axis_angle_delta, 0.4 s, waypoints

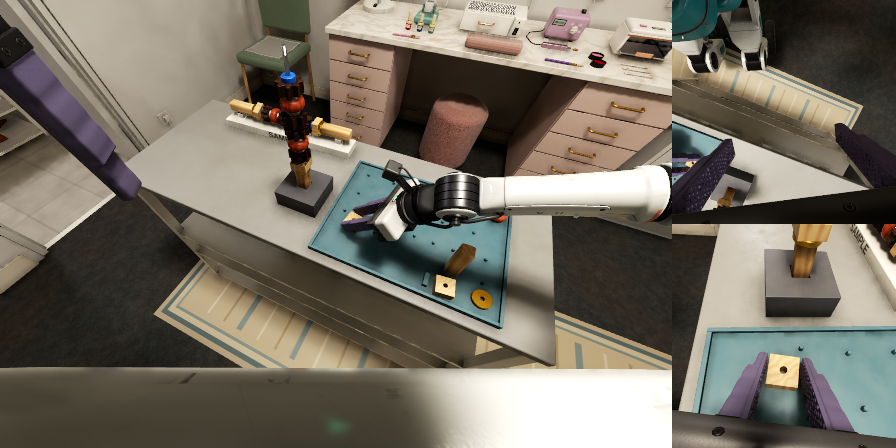R 489 -40 777, 39 54 -74, 81 -58 0, 42. L 300 270 1084, 0 0 -100, -11 99 0, 128. Camera 142 0 1257, 57 0 -82, 0 -100 0

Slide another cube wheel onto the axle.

right position: 0.0 -0.1 0.0; rotation: 0.12 -0.94 0.31 0.1; gripper: 0.2
left position: 0.0 0.0 0.0
